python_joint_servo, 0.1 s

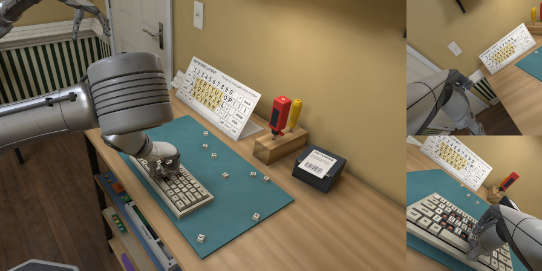R joints 107 68 -119 128 -135 55 -75, 535 -238 41, 5 0 -100, 100 -6 5, 4, tips 17 36 123, 19 65 124, 7 47 78, -11 44 69. L joints 55 74 -19 130 75 -100 59, 567 322 294, 0 0 -100, -100 0 0, 104, tips 9 10 133, 25 -112 135, 7 -113 135, -11 -113 131. Torso joints 713. Base. Camera 195 -836 675, 51 63 -58, 80 -60 5
right.servo_j([1.864, 1.193, -2.076, 2.231, -2.361, 0.956, -1.312])
right.gripper.move(0.004)
right.move_thumb(0.017, 0.036, 0.123)
right.move_index(0.019, 0.065, 0.124)
right.move_middle(0.007, 0.047, 0.078)
right.move_ring(-0.011, 0.044, 0.069)
left.servo_j([0.966, 1.295, -0.333, 2.262, 1.308, -1.747, 1.026])
left.gripper.move(0.104)
left.move_thumb(0.009, 0.010, 0.133)
left.move_index(0.025, -0.112, 0.135)
left.move_middle(0.007, -0.113, 0.135)
left.move_ring(-0.011, -0.113, 0.131)
torso.move(0.713)
base.move(0.000, 0.000, 0.000)

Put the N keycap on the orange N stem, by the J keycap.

right.servo_j([1.867, 1.193, -2.076, 2.233, -2.357, 0.956, -1.314])
right.gripper.move(0.005)
right.move_thumb(0.017, 0.035, 0.123)
